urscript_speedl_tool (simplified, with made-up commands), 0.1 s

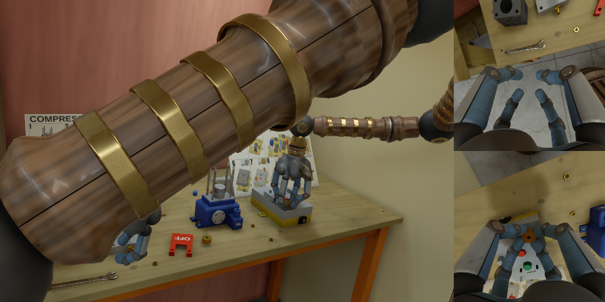R 276 513 1136, 0 100 0, -83 0 55, 23, tips 0 -22 178, 19 6 176, -4 21 177, -22 -5 177. L -199 437 650, -34 91 23, 53 -2 85, 43, tips 0 31 178, 31 0 179, 0 -31 179, -31 0 179. Camera 601, 3 29 96, 99 -11 0

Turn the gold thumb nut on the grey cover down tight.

right: speedl(in_tool([0.000, 0.000, 0.000, -0.01, 0.00, 1.05]), a=5)
right: rq_move(245)
right: set_thumb([0.000, 0.000, 0.000])
right: set_index([-0.008, -0.006, -0.009])
right: set_middle([0.000, 0.000, 0.000])
right: set_ring([0.011, 0.008, -0.010])
left: speedl(in_tool([0.000, 0.000, 0.000, 0.00, 0.00, 0.00]), a=5)
left: rq_move(199)
left: set_thumb([0.000, 0.000, 0.000])
left: set_index([0.000, 0.000, 0.000])
left: set_middle([0.000, 0.000, 0.000])
left: set_ring([0.000, 0.000, 0.000])
